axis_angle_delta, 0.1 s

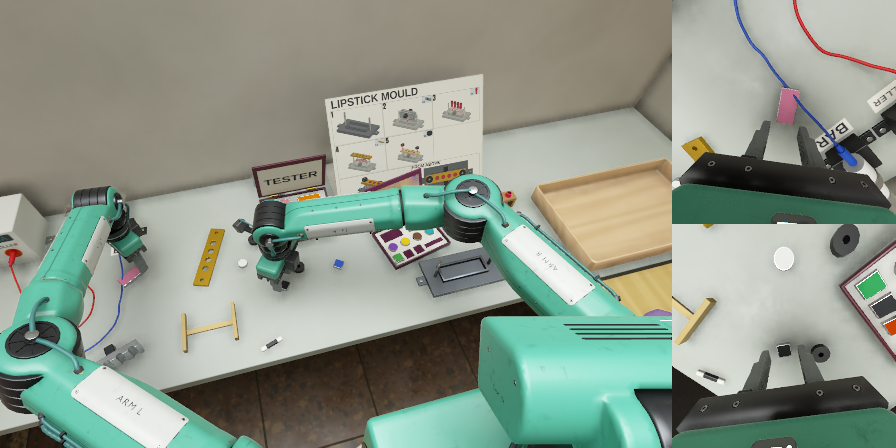R 562 223 36, 0 1 -100, 83 -56 -1, 40. L 694 554 36, -1 1 -100, 80 60 0, 40. Base. Camera 56 218 886, 59 -15 -80, -25 -97 0

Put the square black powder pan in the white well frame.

right position: -0.1 -0.1 -0.6; rotation: -0.11 0.12 0.99 0.5; gripper: 3.2
left position: -0.2 0.3 -0.7; rotation: 0.38 -0.92 -0.01 0.4; gripper: 3.5
base: 0.0 0.0 0.0
